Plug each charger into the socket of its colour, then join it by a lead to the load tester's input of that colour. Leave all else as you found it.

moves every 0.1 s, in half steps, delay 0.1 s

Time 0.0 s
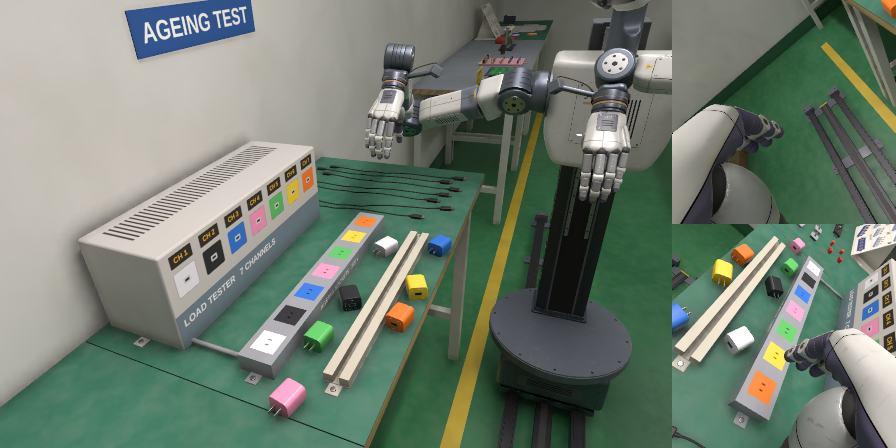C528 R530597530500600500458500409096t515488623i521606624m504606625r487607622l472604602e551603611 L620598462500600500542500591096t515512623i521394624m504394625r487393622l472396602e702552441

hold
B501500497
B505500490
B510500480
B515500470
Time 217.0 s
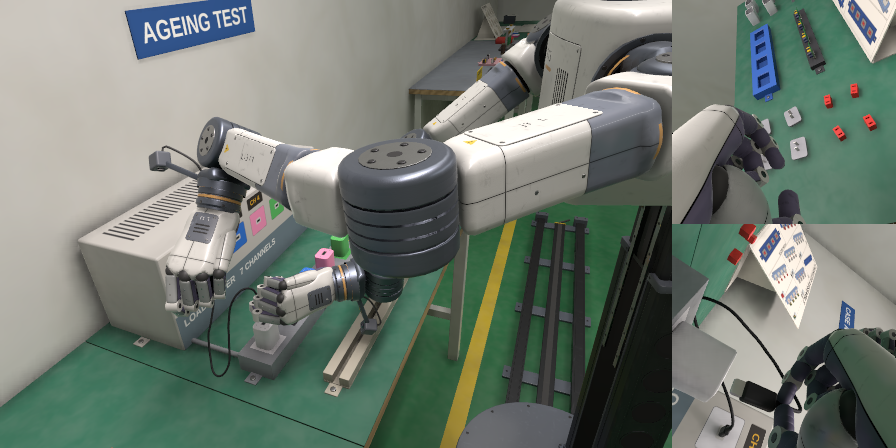C528 R459614405410505543457494410000t516538607i520552608m507545563r490543556l478542551e538587481 L446595378488599503523500597010t518471606i518435608m506457574r490459566l478461559e512541339

hold
hold
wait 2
R500504503
R500510503502500501500e510512497
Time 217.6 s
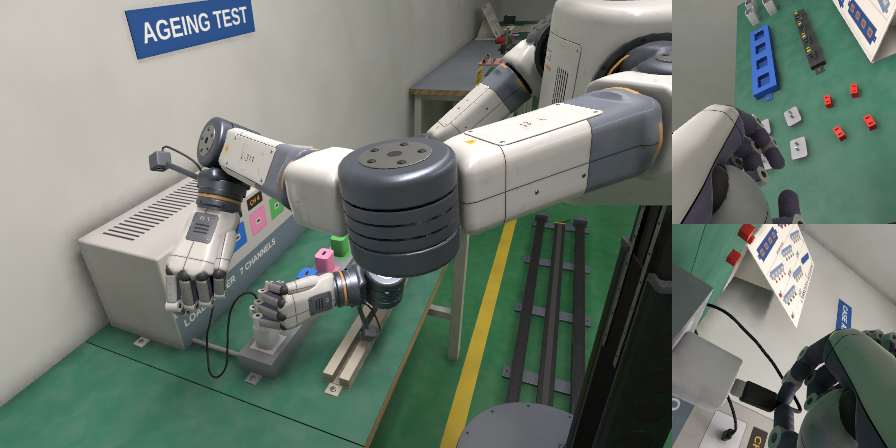C528 R459616404409504542457492410000t516538607i520552608m507545563r490543556l478542551e540589480 L446595378488599503523500597010t518471606i518435608m506457574r490459566l478461559e512541339

R500514503e514518498
R500516503500500497500e514518498
R502520504501500493500t503513493i502488492e510512503
R502524507502500491500t503515491i502486490
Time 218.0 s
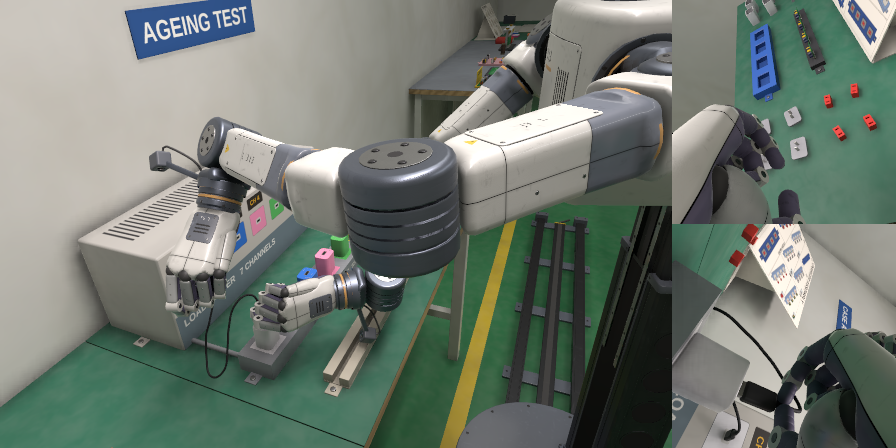C528 R459617405409504542458492410000t516538607i520552608m507545563r490543556l478542551e542592480 L446595378488599503523500597010t518471606i518435608m506457574r490459566l478461559e512541339

R501528508500500490500t504517489i503484488
R501530508500500490500t504519487i504482486
Rt505521485i504480484
Rt506523483i505479482
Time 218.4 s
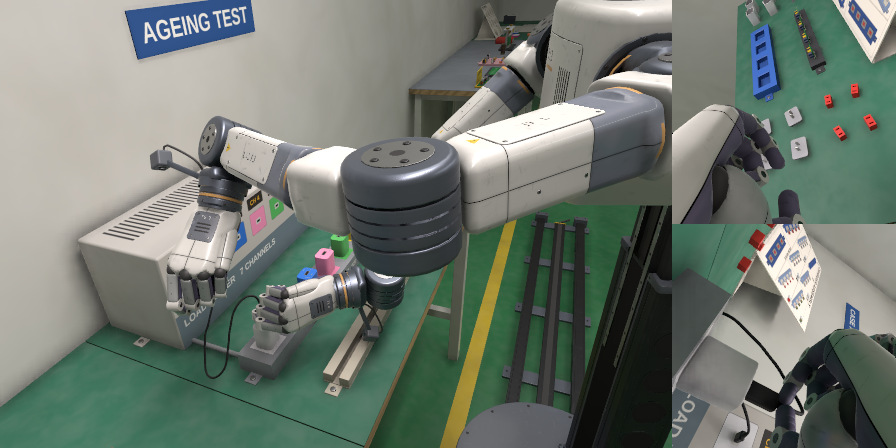C528 R459619405410508542457494410000t515538607i519552609m507545563r490543556l478542551e543592480 L447595378488599503523500597010t518471606i518435608m506457574r490459566l478461559e512541339

R498526506t506523484
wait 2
R499512504t506520486i505481484m500500501r500500501l501499501
R499500502t504509494i502492492m500498503r500499502l500500503
R499498502t503496500i499507498m500500506r500498505l501498506
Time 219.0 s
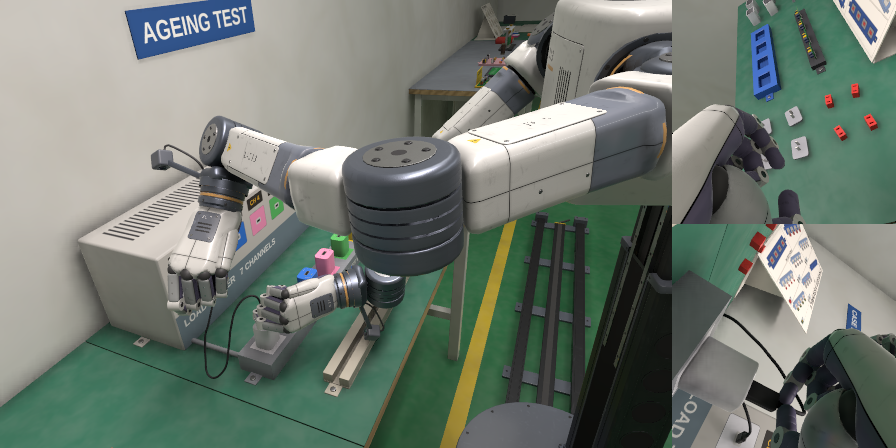C528 R459619405410509542457495410000t515539607i519553609m507545563r490543556l478542551e543592481 L447595378488599503523500597010t518471606i518435608m506457574r490459566l478461559e512541339

Rt502491500i498512499m500499507r500498509
Rt502489501i498513500m500500506
R504500498i498509501l500500502
R525494487t500497500i499503500m499500504l500500502
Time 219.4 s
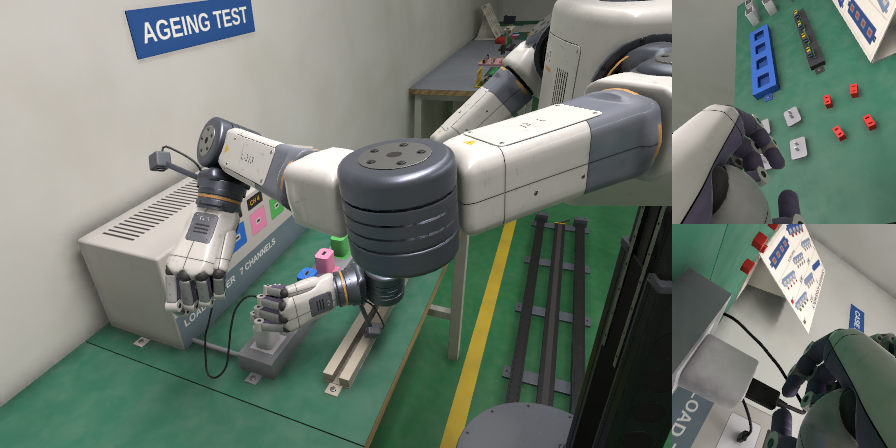C528 R459619406410510542457496410007t517532606i518563607m507544570r490540564l478540557e543592481 L446595378488599503523500597010t518471606i518435608m506457574r490459566l478461559e512541339

R548490477500500497500i500499500
R564488474496498489500
R564490479493498479500t500501500m500500501e508510509
R553494488491496470500l501499501
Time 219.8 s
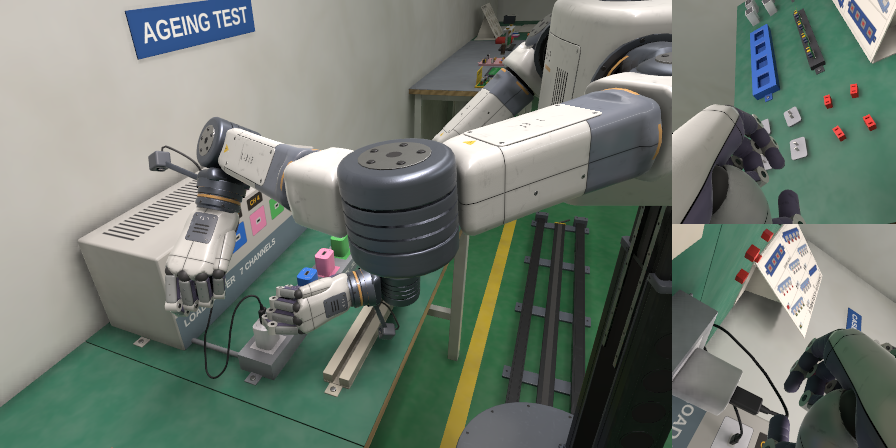C528 R467618402410513542458496410011t517529606i518565608m506544574r490541566l478540558e545594481 L446595378488599503523500597010t518471606i518435608m506457574r490459566l478461559e512541339

R539498495490494464500
R530500501488494460500
R529500502488494457500
R529500502488494457500
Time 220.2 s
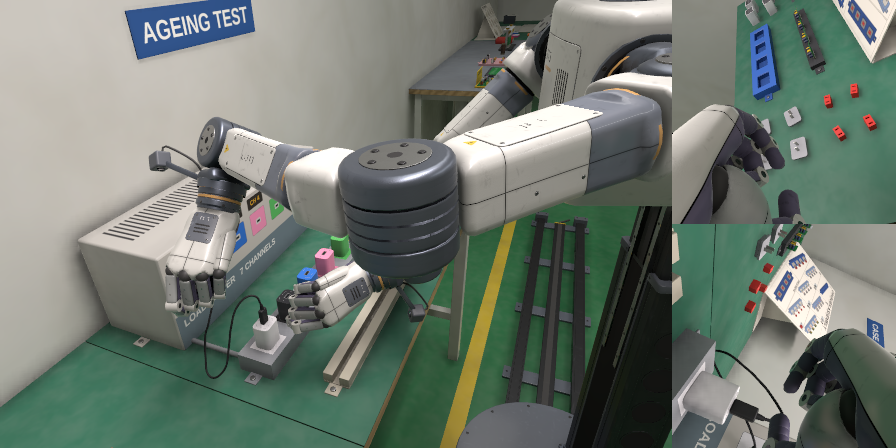C528 R476618401414535537460499408010t518529607i518565608m506544574r490541566l479539559e545595485 L446595378488599503523500597010t518471606i518435608m506457574r490459566l478461559e512541339

R529500502488494460500
R528502504488494460500e492490519
R528502504488494460500e491488518
R526502503486494459500
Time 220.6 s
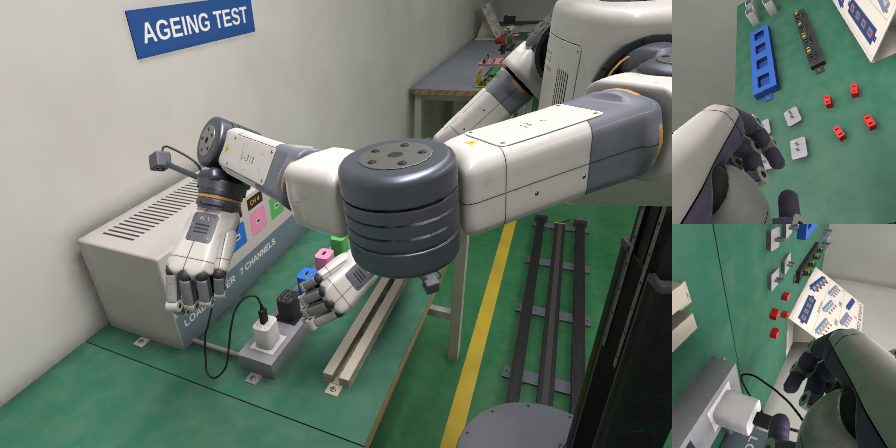C528 R482619401426560530464502407010t518529607i518565608m506544574r490541566l479539559e545594489 L446595378488599503523500597010t518471606i518435608m506457574r490459566l478461559e512541339

R526502503488494460500
R527502501486494459500
R527502501489494459500
R526504503489494459500
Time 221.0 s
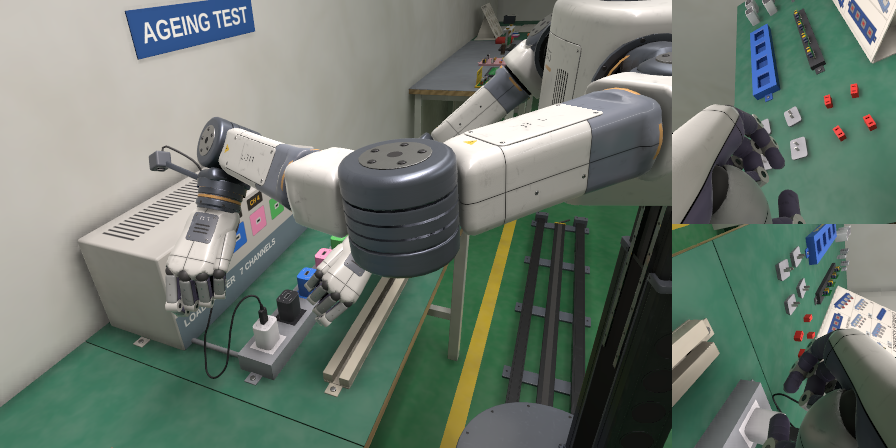C528 R488620401444580521469503405010t518529607i518565608m506544574r490541566l479539559e543593492 L446595378488599503523500597010t518471606i518435608m506457574r490459566l478461559e512541339

R525504504488494460500
R525506504486494459500
R526504503486494459500
R526504503486494459500
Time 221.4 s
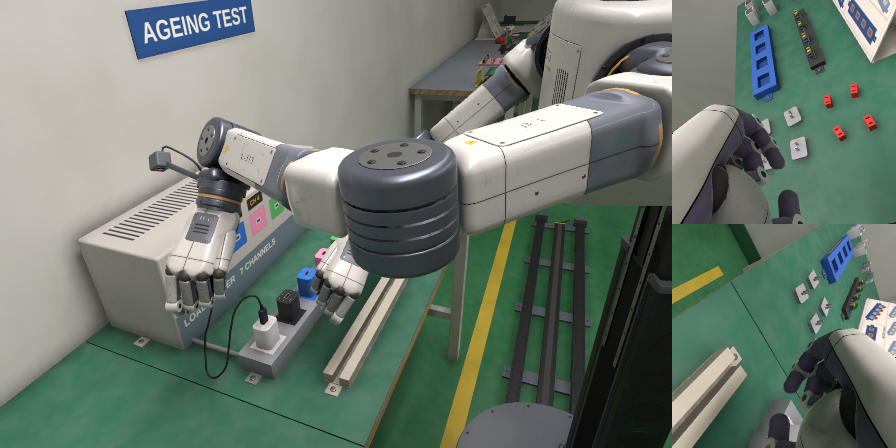C528 R494621401467594512474503403010t518529607i518565608m506544574r490541566l479539559e543592494 L446595378488599503523500597010t518471606i518435608m506457574r490459566l478461559e512541339

R526506503488494460500
R526508503488494460500
R524506501490494461500
R519504502490494467500
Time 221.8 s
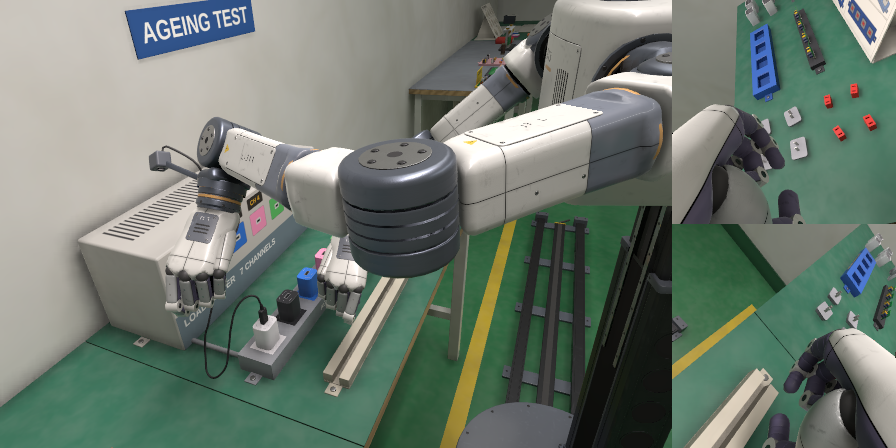C528 R500623401494600503479502402010t518529607i518565608m506544574r490541566l479539559e543592494 L446595378488599503523500597010t518471606i518435608m506457574r490459566l478461559e512541339

R514504501493496474500
R507502501495498486500
hold
hold
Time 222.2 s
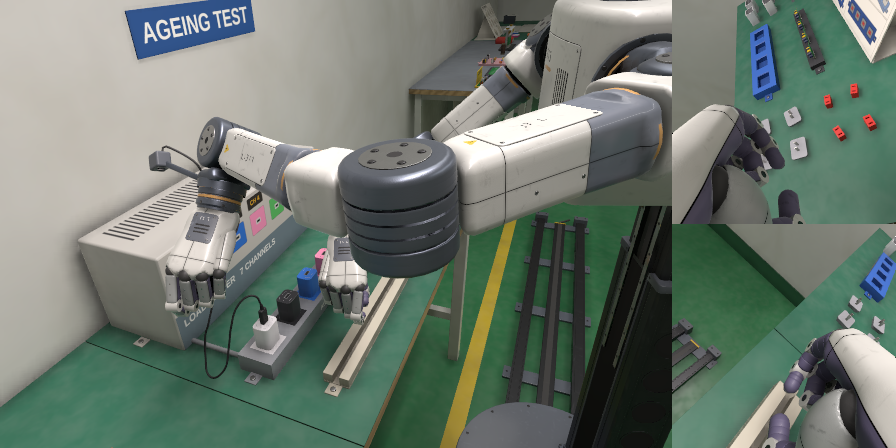C528 R504623401512599498482500402010t518529607i518565608m506544574r490541566l479539559e544593493 L446595378488599503523500597010t518471606i518435608m506457574r490459566l478461559e512541339

R500500500500500500500
hold
B499498500
B498494499
R502500501 B496487497
B494480496
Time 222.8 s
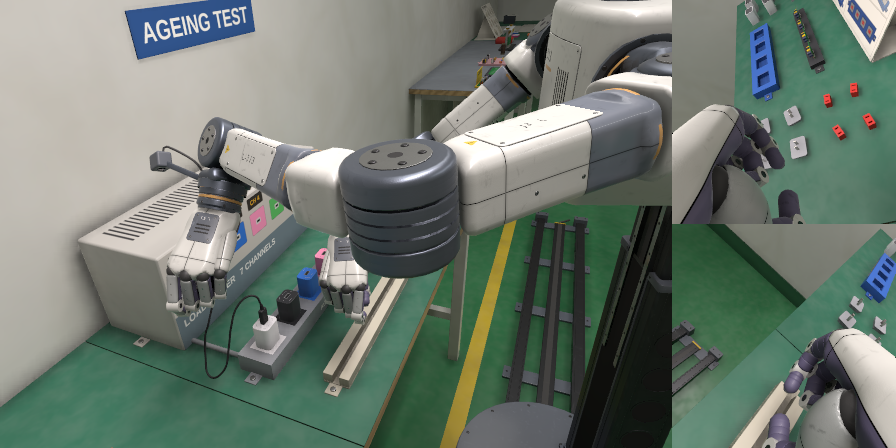C528 R504623402512599498482500402010t518529607i518565608m506544574r490541566l479539559e544593494 L446596379488599503524500597010t518471606i518435608m506457574r490459566l478461559e513541340

B492472495
B490466494
B488460493
B487454491
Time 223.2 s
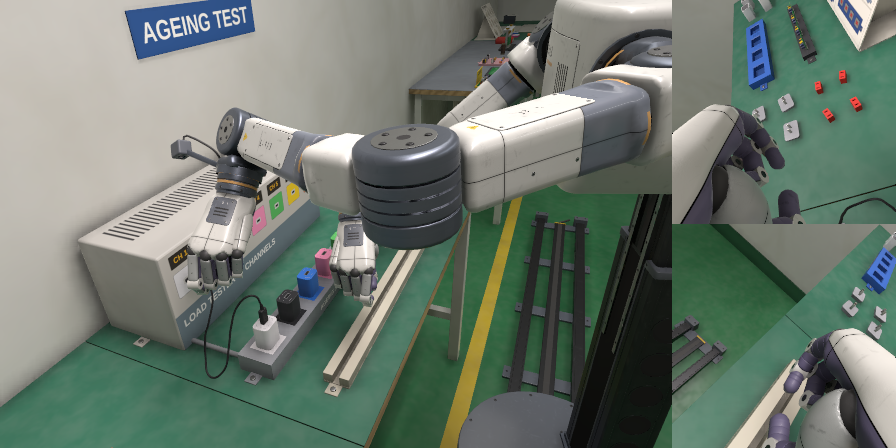C528 R509623414512599498481500402010t518529607i518565608m506544574r490541566l479539559e550593506 L451596392488599503525500597010t518471606i518435608m506457574r490459566l478461559e516541352

B486449490
B485445490
B484441489
B483436488
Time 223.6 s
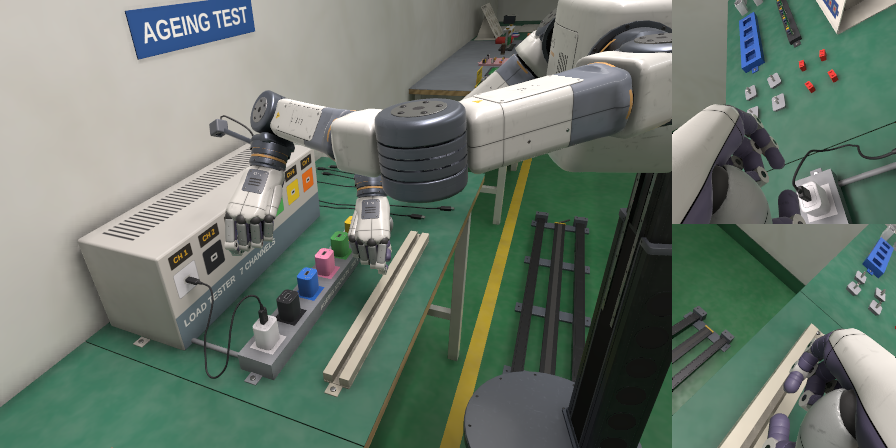C528 R518623438512599497478500402010t518529607i518565608m506544574r490541566l479539559e561593528 L459595417488599504528500596010t518471606i518435608m506457574r490459566l478461559e523541375

B484433487
B484432487
B484431487
B485429487
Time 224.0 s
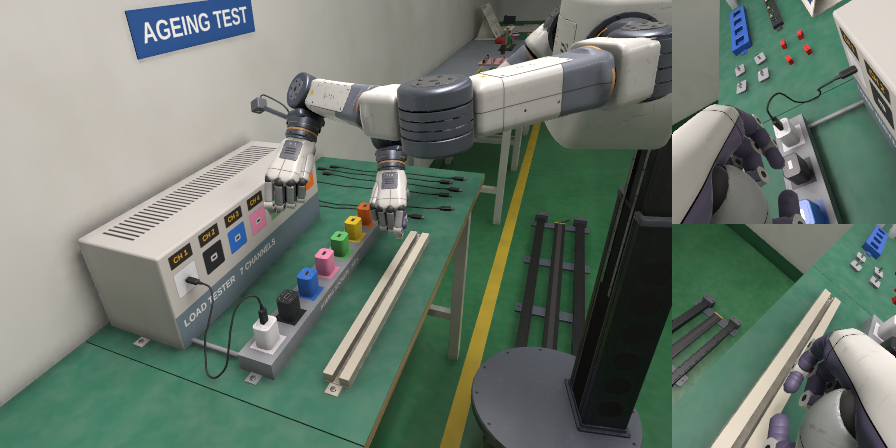C528 R530623469511599497474500403010t518529607i518565608m506544574r490541566l479539559e577593557 L470595451488599504531500595010t518471606i518435608m506457574r490459566l478461559e533541406

B485429487
B486430488
B488432488
B488434488
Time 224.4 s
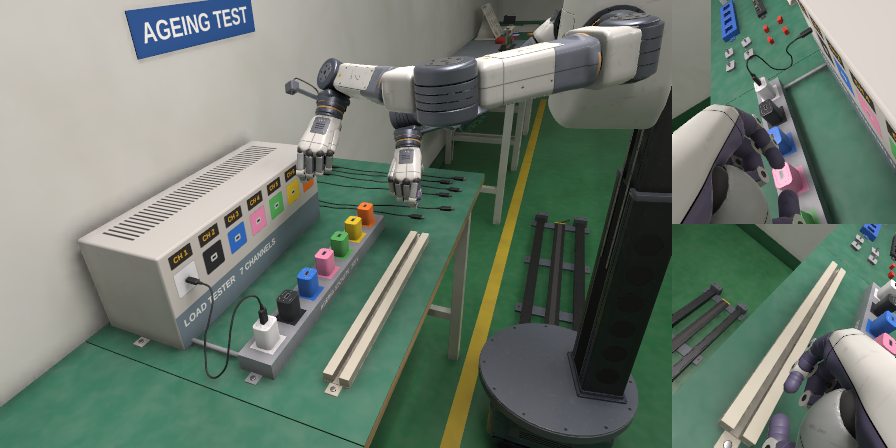C528 R542623502511599496471500404010t518529607i518565608m506544574r490541566l479539559e593593588 L482595486488599504535500594010t518471606i518435608m506457574r490459566l478461559e543541439

B489437488
B491441489
B492445490
B493450491
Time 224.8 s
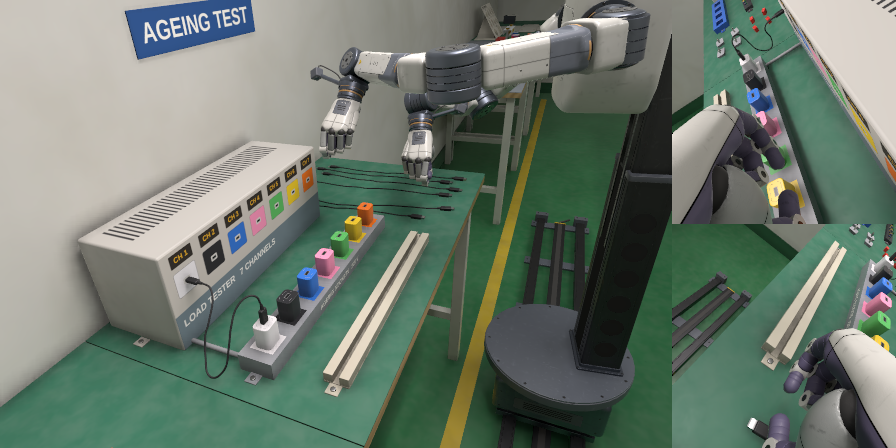C528 R554623531511599496467499406010t518529607i518565608m506544574r490541566l479539559e607593616 L493595517488599505538500592010t518471606i518435608m506457574r490459566l478461559e552541468

B494455492
B495461493
B496468494
B497475495
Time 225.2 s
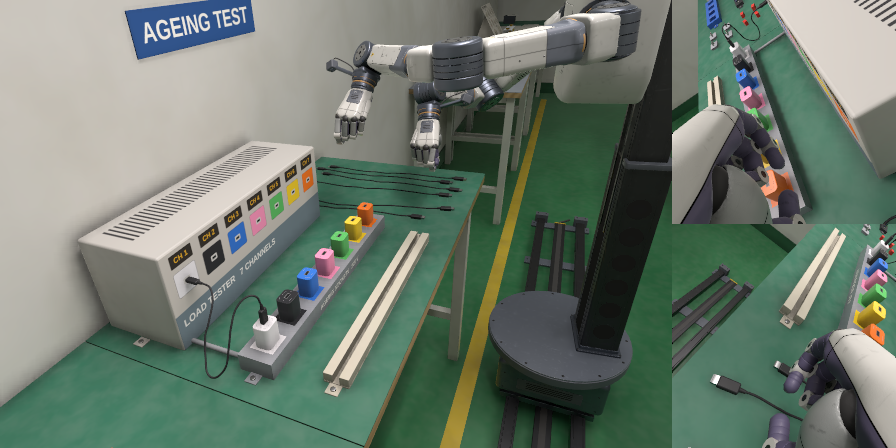C528 R562623553511599495465499406010t518529607i518565608m506544574r490541566l479539559e618593636 L501595540489599505541500591010t518471606i518435608m506457574r490459566l478461559e559541490

B498482497
B499489498
hold
hold
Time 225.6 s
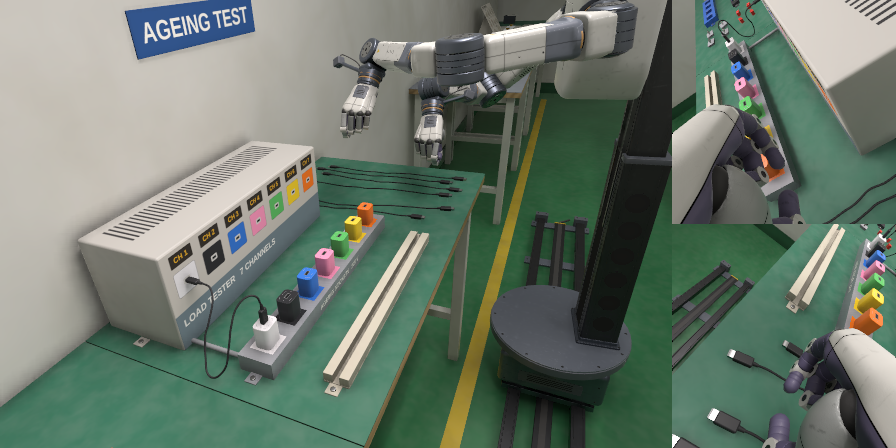C528 R566623562511599495464499407010t518529607i518565608m506544574r490541566l479539559e622593644 L504595550489599505542500591010t518471606i518435608m506457574r490459566l478461559e562541499

R500504497
R501522498
R503542500
R504562501
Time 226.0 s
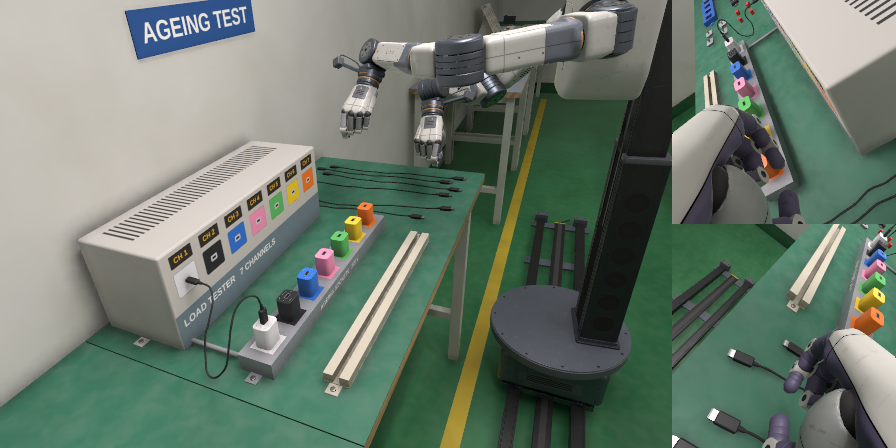C528 R565625561511599495464500407010t518529607i518565608m506544574r490541566l479539559e622593644 L504595549489599505542500591010t518471606i518435608m506457574r490459566l478461559e562541498

R504570498
R504566495
R502550497
R501530498
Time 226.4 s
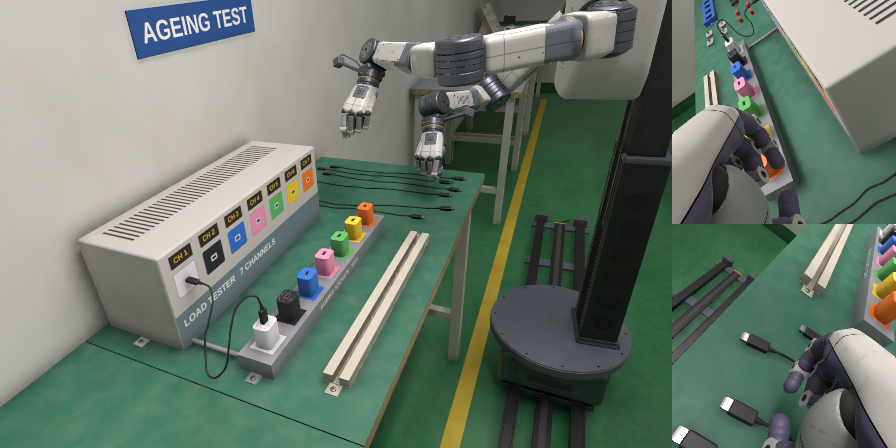C528 R566637561511599495464500407010t518529607i518565608m506544574r490541566l479539559e626597642 L504595549489599505542500591010t518471606i518435608m506457574r490459566l478461559e562541499

R502512501501502498500
hold
hold
hold
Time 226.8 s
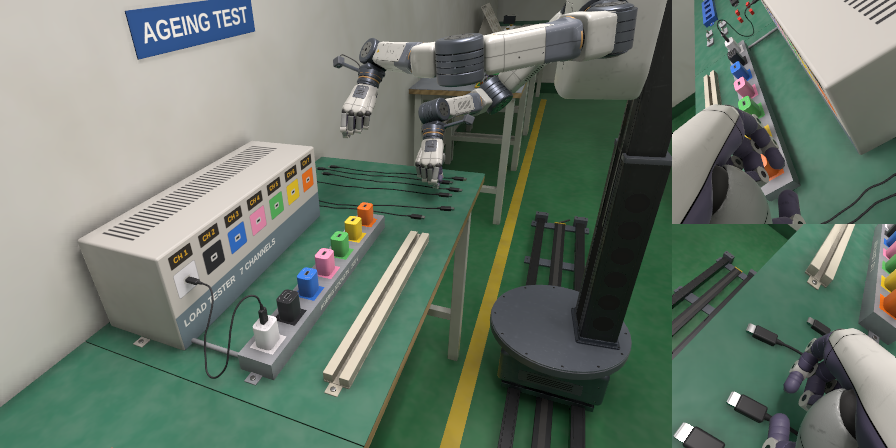C528 R567641561512599496463500407010t518529607i518565608m506544574r490541566l479539559e627598642 L504595549489599505542500591010t518471606i518435608m506457574r490459566l478461559e562541499

R498518503
R495534506499498502500
R495544506
R496540505
